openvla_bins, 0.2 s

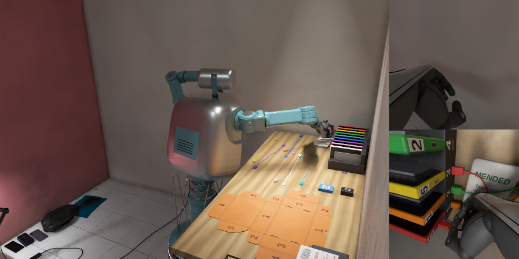R 876 2 1993, 92 -17 35, 5 94 34, 0, tips 18 40 105, 20 52 107, 7 44 67. L 184 -263 2244, 59 63 51, 44 28 -85, 5, tips 18 -32 106, 18 -62 108, 6 -43 74. Base. Camera 804, -5 -94 -34

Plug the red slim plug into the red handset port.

128 128 128 128 128 128 11 128 126 128 127 132 128 129 128 129 128 128 128 128 128 128 15 128 128 128 128 128 128 128 128 128 128 128 128
